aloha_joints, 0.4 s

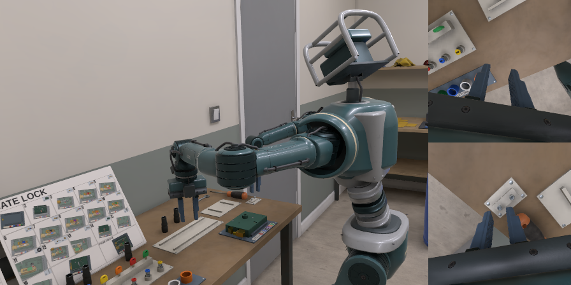R joints 81 37 -96 94 81 -78 -91, 479 -158 49, 1 1 -100, 50 86 1, 22. L joints 102 78 -104 110 91 -86 -8, 399 387 147, 1 -1 -100, -64 -77 0, 30. Torso joints 439. Base. Camera -288 1181 595, 58 -79 -21, -81 -58 -5
[1.778, 1.362, -1.820, 1.919, 1.597, -1.503, -0.139, 0.28, 1.412, 0.646, -1.678, 1.644, 1.422, -1.365, -1.594, 0.20, 0.439, 0.000, 0.000, 0.000]

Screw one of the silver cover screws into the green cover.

[1.778, 1.362, -1.820, 1.919, 1.597, -1.503, -0.139, 0.28, 1.398, 0.642, -1.682, 1.638, 1.410, -1.353, -1.593, 0.16, 0.439, 0.000, 0.000, 0.000]
